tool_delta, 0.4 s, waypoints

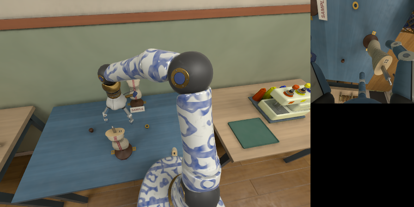R -177 549 394, 0 100 -4, -8 -4 -100, 142, tips 0 -111 127, 60 34 147, -60 34 147. Base. Camera 803, 0 76 66, 100 0 0

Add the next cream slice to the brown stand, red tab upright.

R561473526501498552500t500500500i500500499m500500500 B500500500
